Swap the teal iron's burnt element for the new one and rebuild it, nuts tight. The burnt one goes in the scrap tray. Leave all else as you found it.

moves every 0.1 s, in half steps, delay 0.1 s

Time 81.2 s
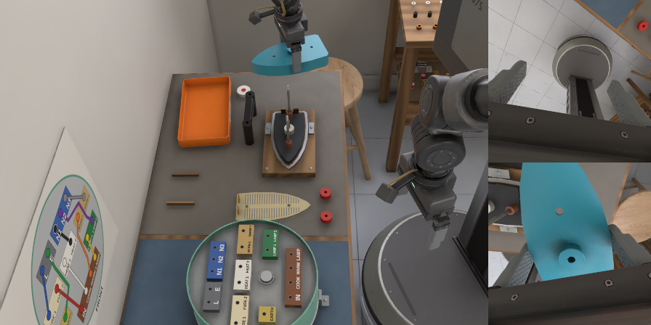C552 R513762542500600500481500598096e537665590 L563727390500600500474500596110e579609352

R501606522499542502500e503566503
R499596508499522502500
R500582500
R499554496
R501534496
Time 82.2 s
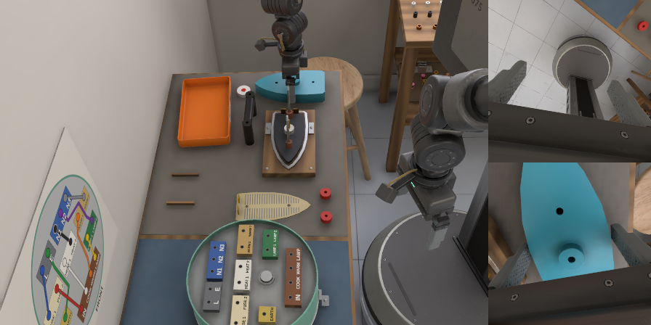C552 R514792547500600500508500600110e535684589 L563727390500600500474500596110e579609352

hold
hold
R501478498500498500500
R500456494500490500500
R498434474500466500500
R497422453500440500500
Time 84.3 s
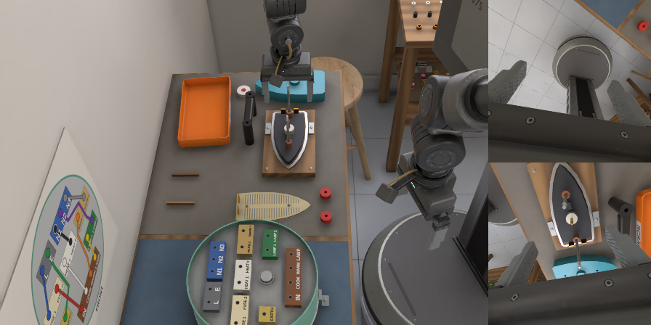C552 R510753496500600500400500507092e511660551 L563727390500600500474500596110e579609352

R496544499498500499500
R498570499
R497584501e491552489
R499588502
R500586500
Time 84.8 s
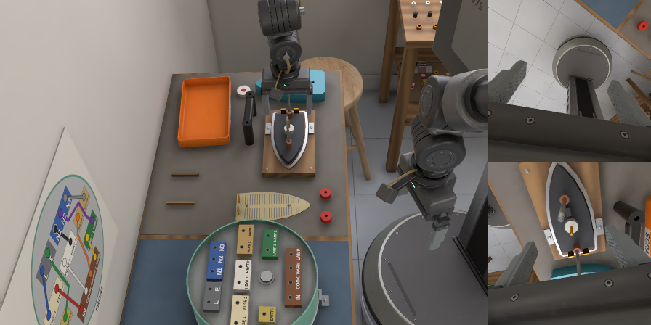C552 R509767496500600500400500507092e510669550 L563727390500600500474500596110e579609352

R501580498
R500572500
R500552500
R500530500
R500512500
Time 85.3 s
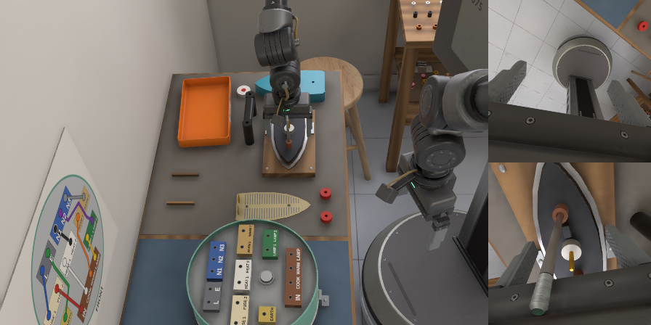C552 R509786496500600500400500507092e509683547 L563727390500600500474500596110e579609352

hold
hold
R501500498500500500468
R500500500
hold
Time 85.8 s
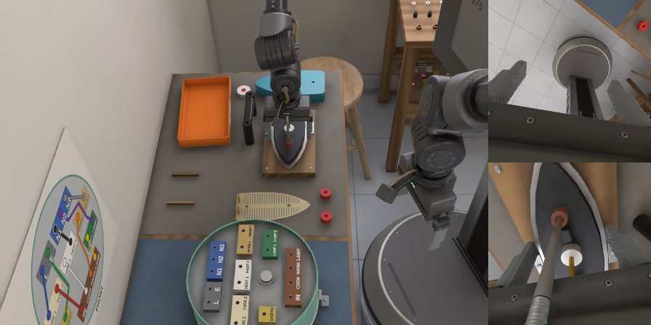C552 R509788496500600500400500507092e509684547 L563727390500600500474500596110e579609352

hold
hold
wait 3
R500480500
R500460500
R501442498
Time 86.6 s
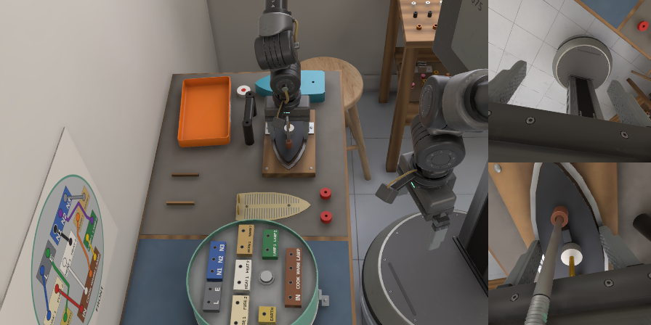C552 R509787496500600500400500507077e509684547 L562727390500600500474500596110e579609352

R501434498
R500434500
R500438500e502452505
R502440501
R500440500
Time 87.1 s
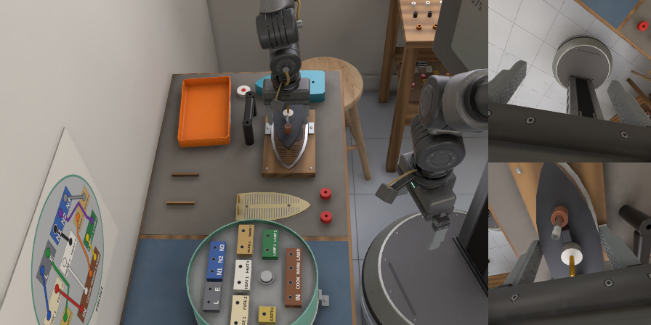C552 R509772496500600499400500508077e509673549 L563727390500600500474500596110e579609352

R500438500
R500436500
R498436499
R493436496500502500500
R474446485500508500500
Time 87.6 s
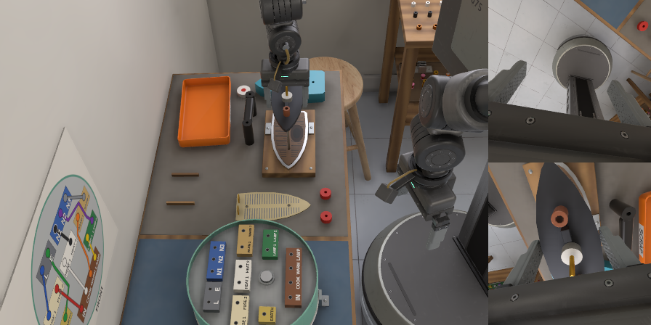C552 R509756496500600499400500508077e511662552 L563727390500600500474500596110e579609352

R454460474500512500500e496470473
R441482467502516501500e489486458
R434502465501518503500e486502455
R436518465499518502500e484516452
R439524467500516500500e484520452
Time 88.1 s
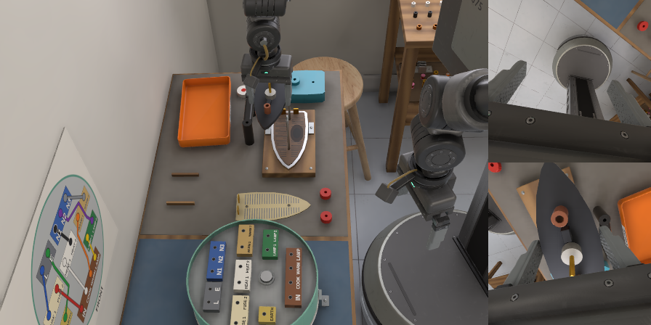C552 R497749490500600500402500519077e510657545 L563727389500600500474500596110e579609352

R443530470500516500500e485526451
R445536469499518502500e486532453
R448544472499518502500e488534454
R452548473499518502500e490534448
R453552476500518500500
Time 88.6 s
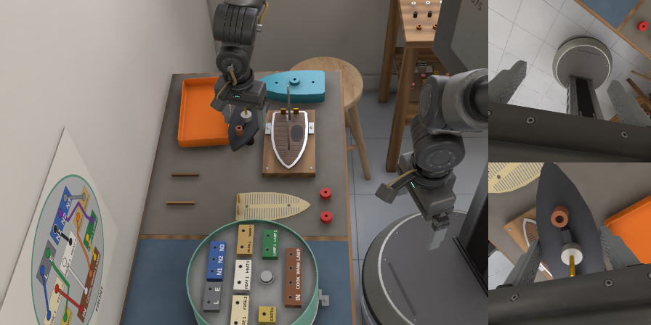C552 R481759482500600499406500534077e506665532 L562727390500600500474500596110e579609352

R459556478500518500500
R465560480499516502500
R472564484501516503500
R477566488502516501500
R482568490500516500500
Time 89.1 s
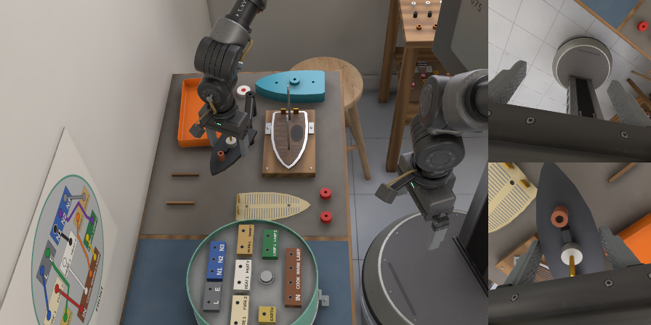C552 R471775476500600499413500549077e504677520 L562727390500600500474500596110e580609352

R489568494500512500500
R496564499
R500548500
R500528500
R501516498499502502500
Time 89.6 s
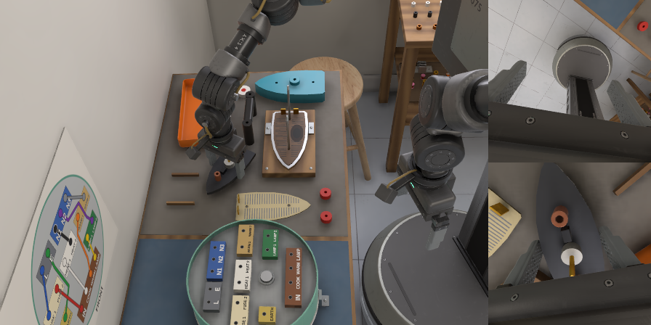C552 R468792475501600500417501556077e506690511 L562727390500600500474500596110e580609352

R503514499
R502506501500500500500
R502502501500498500514
hold
hold
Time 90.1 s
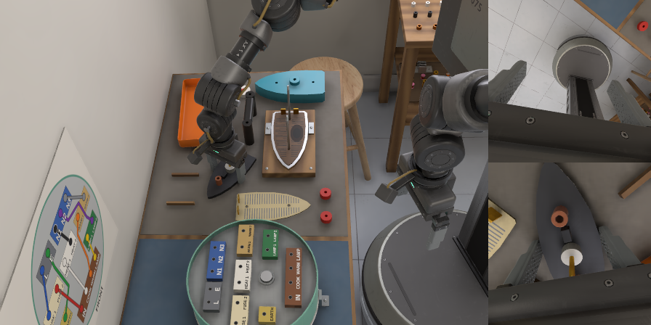C552 R468796474500600499417500556077e506693510 L562727390500600500474500596110e580609352

hold
hold
hold
hold
R500500500
hold
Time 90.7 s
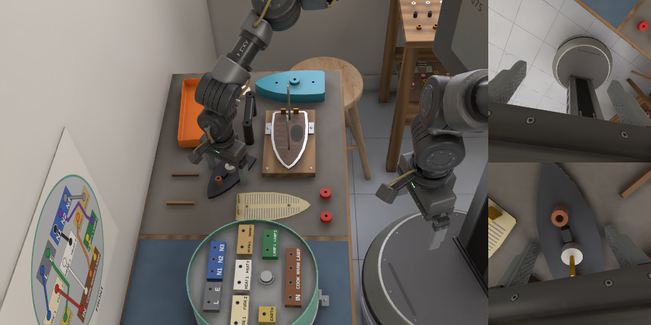C552 R468796474500600499417500556091e506693511 L563727390500600500474500596110e580609352

hold
hold
R502478501500504500500
R505456504500514500500
R513438511500542500500
R528436518501574498500
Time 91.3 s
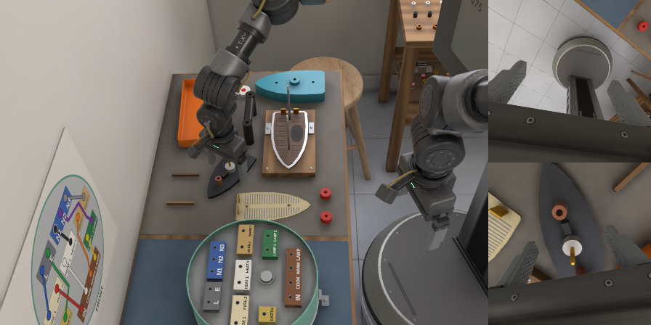C552 R469790475500600499422500562091e506690513 L563727389500600500474500596110e580609352

R537436523501592498500
R543442527501598498500e502474568
R547448531500600500500e503464565
R550450532501600498500e505456559
R554454533501602498500e505450553 Le503502499
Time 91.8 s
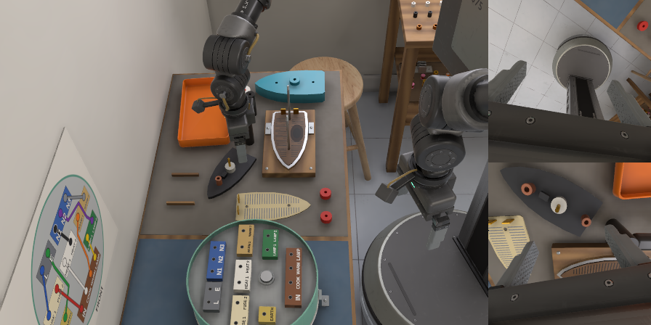C552 R479774482499600499495501600091e505682530 L563727390500600500474500596110e579609352

R556456534501602498500e508458551
R556458534499600497500e513458549
R557460536499602497500e513456549
R557462536501602498500e514458547
R557464536501600498500e516470548
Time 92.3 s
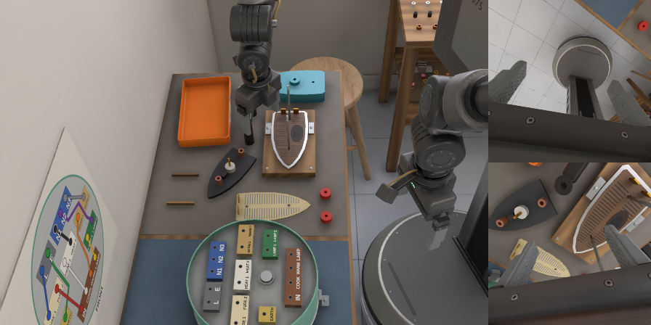C552 R494763491499600499577501564091e508670544 L563727390500600500474500596110e579609352

R557466536501598498500e517468544
R556466534501590498500e517464537
R549472529501564498500e515472530
R538480524501534498500
R521490513501516498500
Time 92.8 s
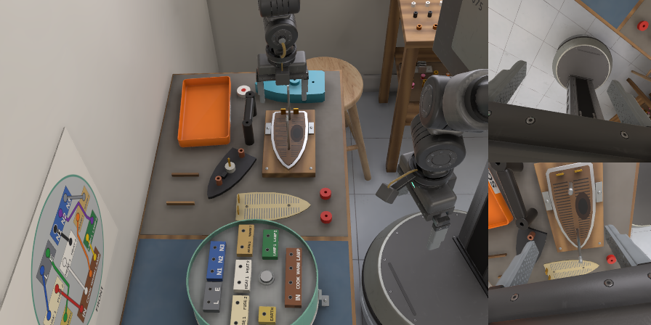C552 R507754499499600500600501497091e512662554 L563727390500600500474500596110e579609352

R507498504
hold
hold
R500524500
R502550501
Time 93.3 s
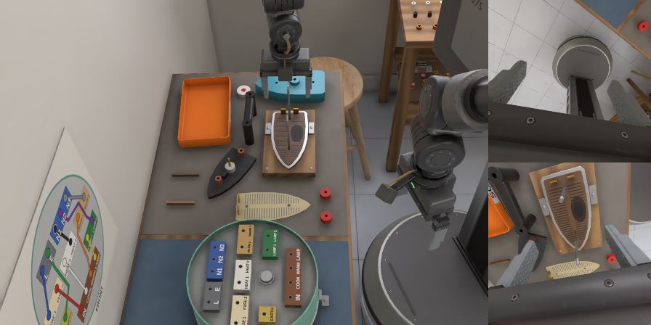C552 R509754500499600500600501492091e513661556 L563727389500600500474500596110e579609352

R502576501
R500590500
R499596497e492562487 Le500502500
R501592498e494560485
R500580500e497550490
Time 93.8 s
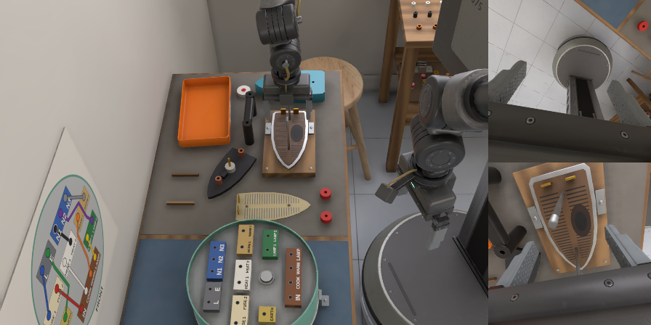C552 R509776500500600500600500492091e511675553 L562727390500600500474500596110e579609352

R502566501498500499500
R500544500
R502528501
R500512500
hold
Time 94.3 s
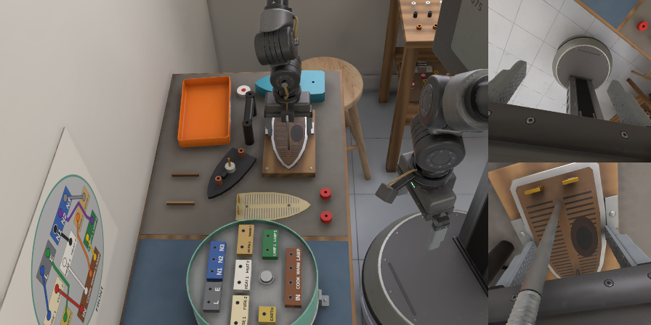C552 R509789500500600499600500492091e510685551 L563727390500600500474500596110e579610352

hold
R500500500500500500477
hold
hold
hold
hold
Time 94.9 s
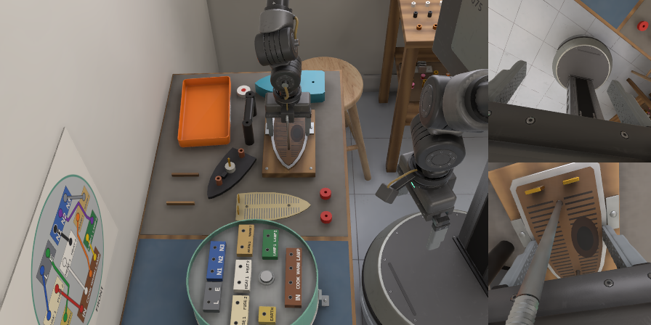C552 R509789500500600499600500492084e510686551 L563727390500600500474500596110e579610352

hold
R500478500
R500454500
R500430500
R503418499
R501410498
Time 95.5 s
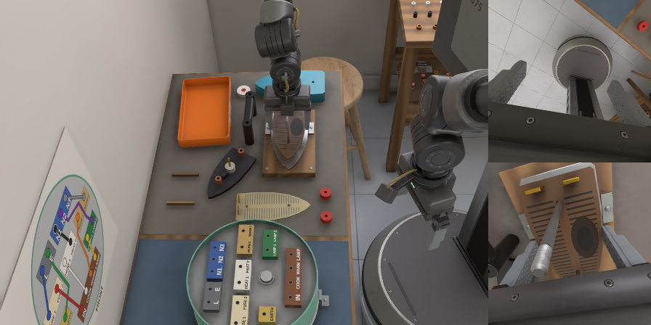C552 R509781500500600499600500492084e511680553 L562727390500600500474500596110e579610352

R500410500e505434510
R500412500e507434504
R497412501e510436508
R488416511501498498500e516440516
R473422523e522432522
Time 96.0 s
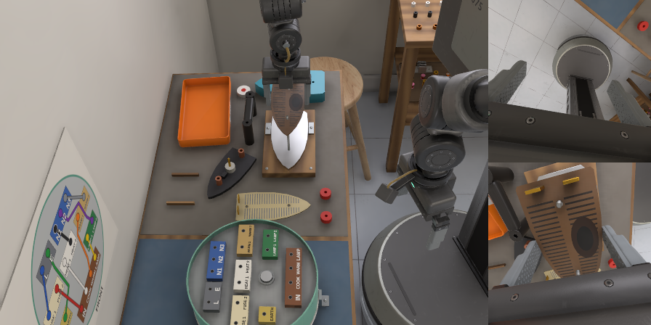C552 R509758500500600499600500492084e512664556 L563727390500600500474500596110e579610352

R453452545500496500500e525454532
R432486563e523484537
R420518572500496500500
R418536573502496501500
R424548569501496503500
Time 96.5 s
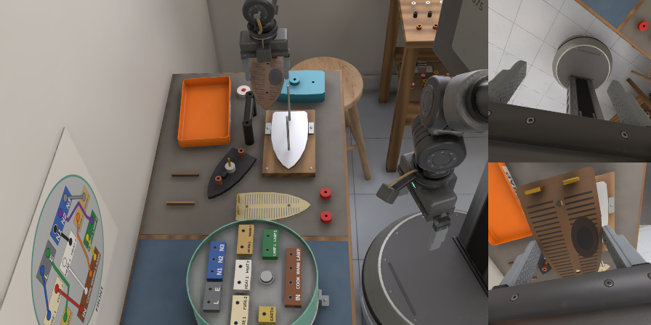C552 R495748513501600499600499496084e518656565 L563727389500600500474500596110e579609352

R424552567501496503500
R429558565499496502500
R436558558499496502500
R451552545
R468538527502498501500
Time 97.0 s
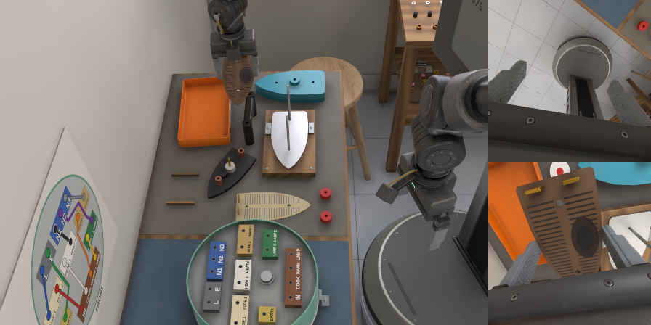C552 R476762530501600499600499499084e518665567 L563727390500600500474500596110e579609352

R485520512
hold
hold
hold
R478508501
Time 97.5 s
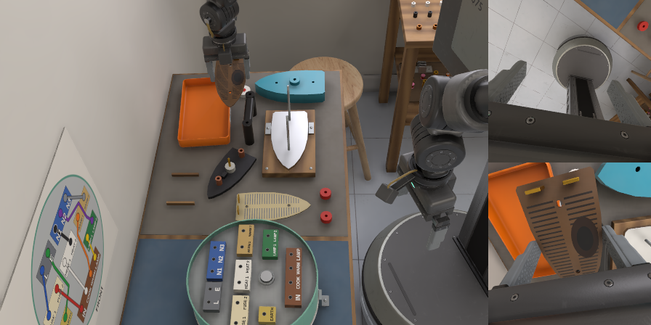C552 R472767534500600500600500500084e516668565 L563727389500600500474500596110e579609352

R453518501
R435530499
R427538498e468550432
R432552500
R444564502499502502500
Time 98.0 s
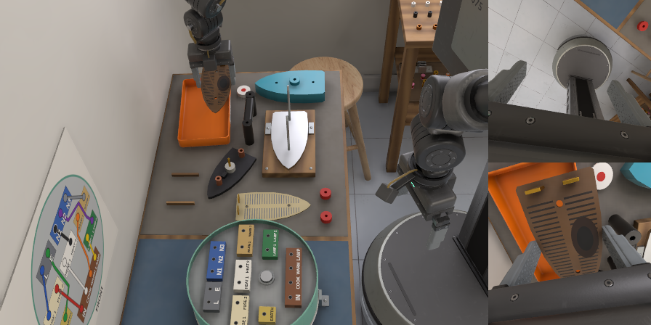C552 R460773534501600500600499500084e511675554 L563727389500600500474500596110e579609352

R464570500
R485570499
R496558499
R500544500
R502530501
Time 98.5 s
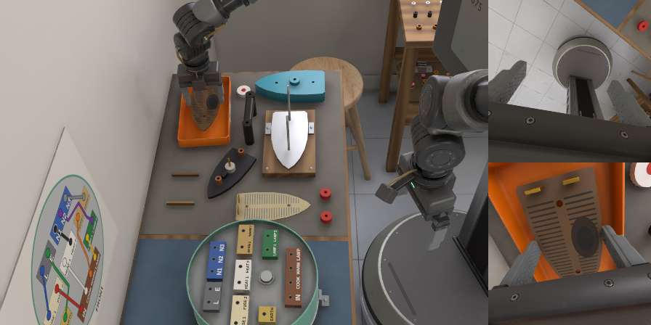C552 R452790534500600499600500499084e508692538 L562727390500600500474500596110e579609352

R502522501502500501511
hold
R500502500500500500500
R500500500
hold
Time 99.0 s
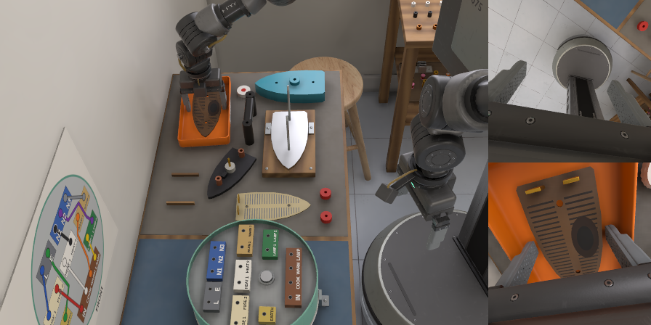C552 R452795535500600500600500499095e508696536 L563727390500600500474500596110e579609352

hold
hold
R500478500
R501454498
R502428494500494500500
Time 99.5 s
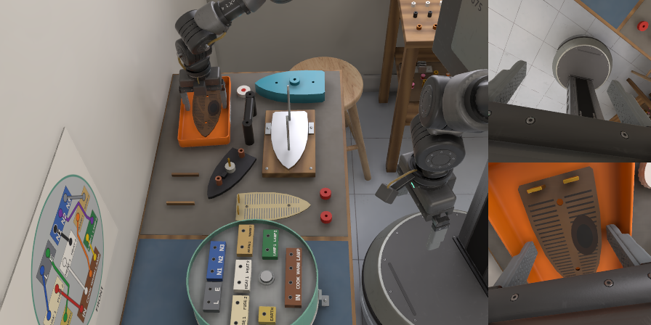C552 R452792534500600500600500499095e508695537 L562727390500600500474500596110e579610352

R509414486500488500500
R519414462500472500500
R531428434500458500504e500426519
R540450412501450498500
R546470404501450498500
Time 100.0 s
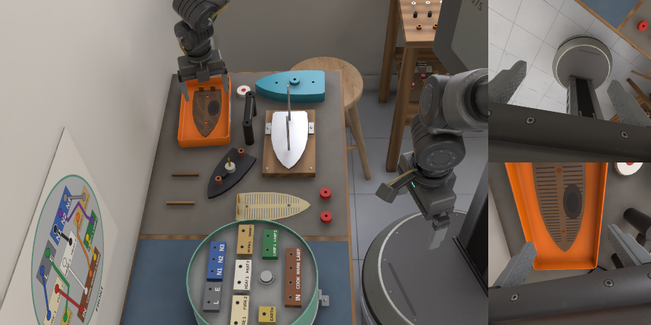C552 R456773524499600500597501523099e508677545 L563727390500600500474500596110e579609352

R547486400498448499500
R547494400498448499500
R549504400500448500500
R548508396500448500500e489490439
R547512398500448500500
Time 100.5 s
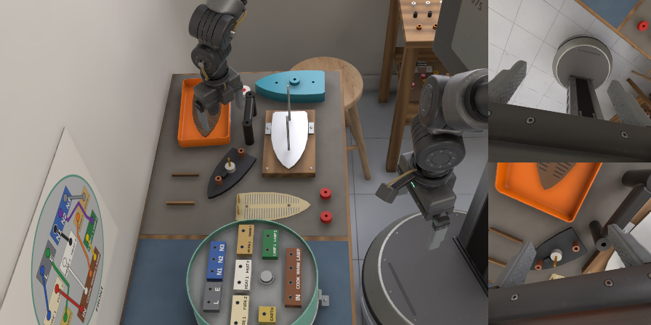C552 R469770498500600500576500565099e506671538 L563727390500600500474500596110e579609352

R547514400500450500500
R549520400499448497500
R547522400498448499500
R546526402500448500500
R546526402500450500500
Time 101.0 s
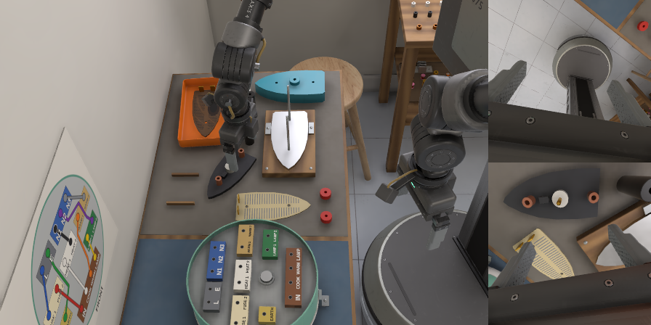C552 R481775471500600500538500593099e504671520 L563727390500600500474500596110e579609352

R546530404500454500500e509516410
R542530413500460500500e512516415
R531526433500474500500
R520520454498488499500
R510512478
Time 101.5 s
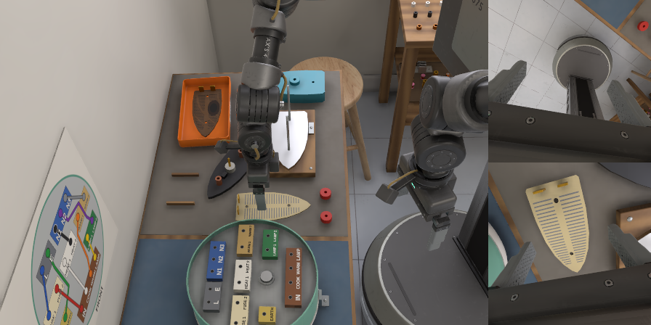C552 R491782449500600500504500600099e507676498 L563727389500600500474500596110e579609352

R504504495
R499500502499500502500
hold
hold
R500516500
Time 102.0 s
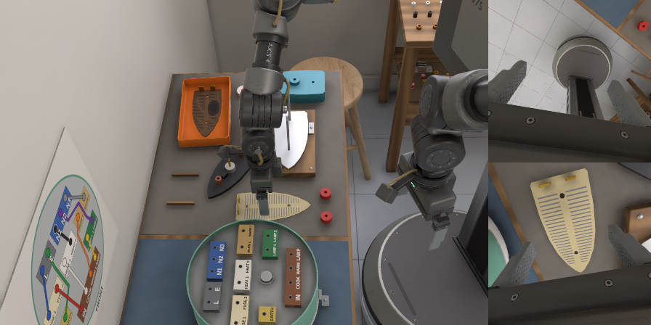C552 R492784448500600500503500600099e507678496 L563727390500600500474500596110e579609352

R501536498
R501550498
R500552500
R500540500
R500524500
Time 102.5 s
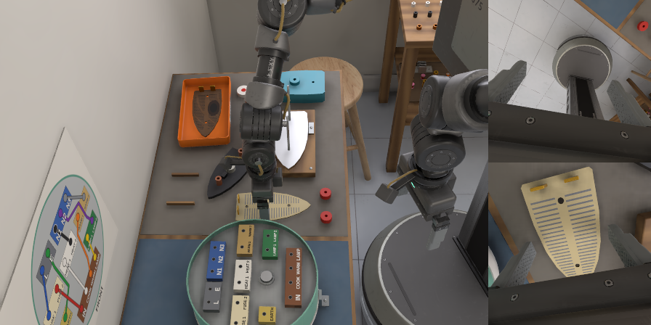C552 R492794448500600500503500600099e508685494 L563727389500600500474500596110e579609352

R500512500
hold
hold
R500500500500500500470
hold
hold
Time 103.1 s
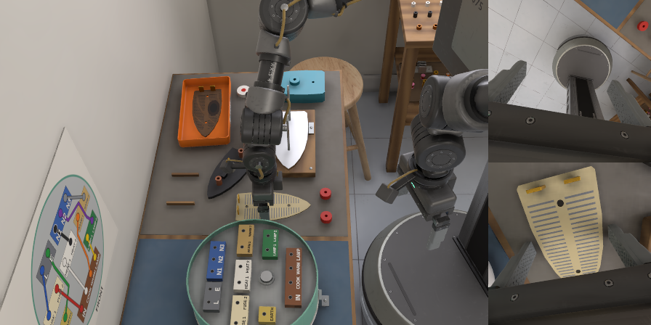C552 R492796448500600500503500600099e509688493 L563727389500600500474500596110e579609352

hold
hold
hold
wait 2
R502476501500502500500
R501446503500508500500
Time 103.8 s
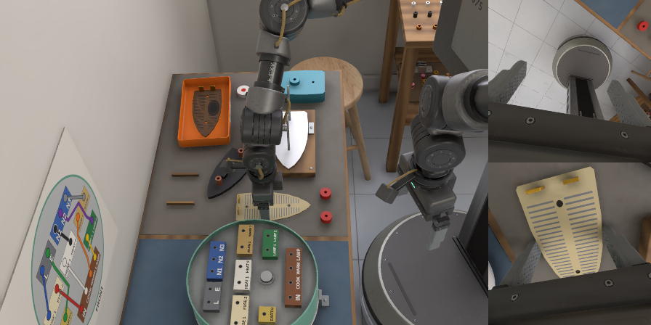C552 R492796448500600500504500600084e509688493 L563727390500600500474500596110e579609352

R501414509500528500500
R507396517501552498500e486428540
R512388534501566498500
R517392550501572498500
R522402567500574500500
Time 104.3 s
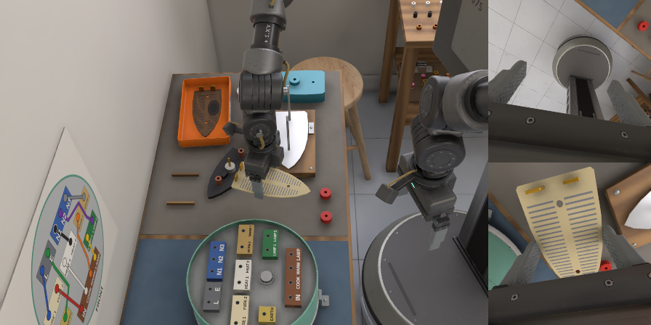C552 R494772453500600500542501591084e506673502 L563727389500600500474500596110e579609352

R524414580501574498500
R528426592501576498500e504458601
R532440600501574498500e511458603
R535456607501574498500e520454604
R539472610501574498500e525466606
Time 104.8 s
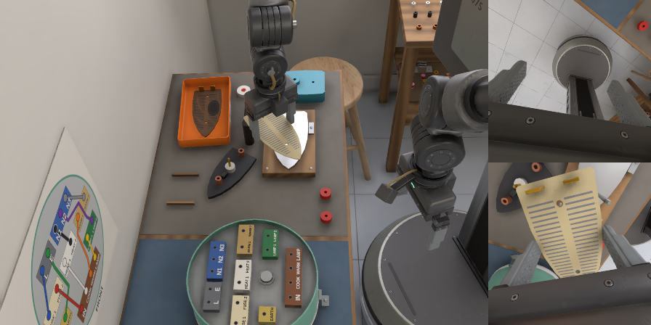C552 R501752475499600499589501545084e506660528 L563727390500600500474500596110e579609352

R539490610501572498500e527490606
R534508605501564498500e528512598
R524524578501542498500e521518568
R515534543501520498500e509526535
R506522515
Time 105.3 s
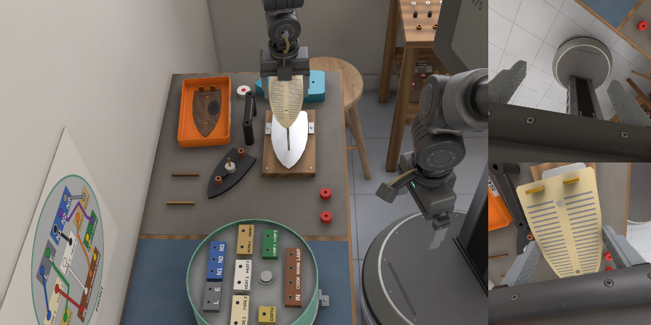C552 R509753500500600499600500494084e513658554 L563727390500600500474500596110e579610352

hold
R501500498
hold
hold
R500506500
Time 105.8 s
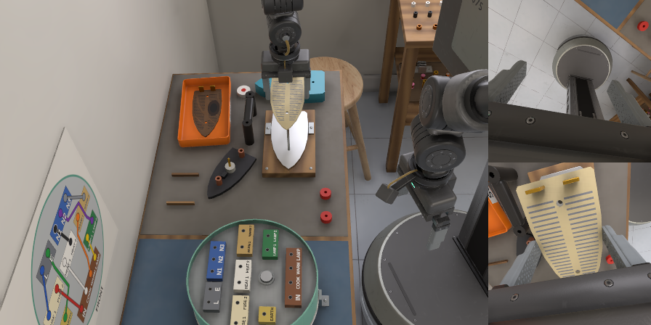C552 R509755500500600500600500493084e513660556 L563727390500600500474500596110e579609352

R500512500
R500520500
R500524500
R500524500
R500518500
